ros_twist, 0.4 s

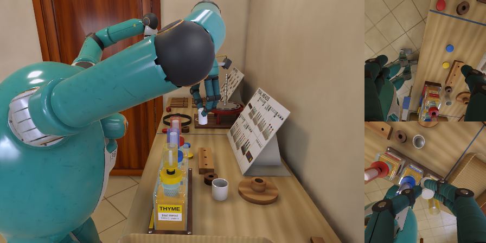R 411 -118 341, 1 0 -100, 34 -94 0, 9, tips 0 -13 144, 12 6 143, -12 19 147. L 312 406 340, 0 0 -100, 100 -5 0, 122, tips 0 70 146, 12 -69 147, -12 -69 147. Base. Camera 228 -773 544, 17 93 -34, 98 -19 0

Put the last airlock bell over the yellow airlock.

right_twist: {linear: {x: 0.000, y: 0.000, z: 0.000}, angular: {x: 0.00, y: 0.00, z: 0.00}}
right_gripper: {position: 0.000}
right_thumb: {thumb_x: 0.000, thumb_y: 0.000, thumb_z: 0.000}
right_index: {index_x: 0.000, index_y: 0.000, index_z: 0.000}
right_middle: {middle_x: 0.000, middle_y: 0.000, middle_z: 0.000}
left_twist: {linear: {x: 0.000, y: 0.000, z: 0.000}, angular: {x: 0.00, y: 0.00, z: 0.00}}
left_gripper: {position: 0.121}
left_thumb: {thumb_x: 0.000, thumb_y: 0.000, thumb_z: 0.000}
left_index: {index_x: 0.000, index_y: 0.000, index_z: 0.000}
left_middle: {middle_x: 0.000, middle_y: 0.000, middle_z: 0.000}
cmd_vel: {linear: {x: -0.136, y: 0.044}, angular: {z: -0.450}}
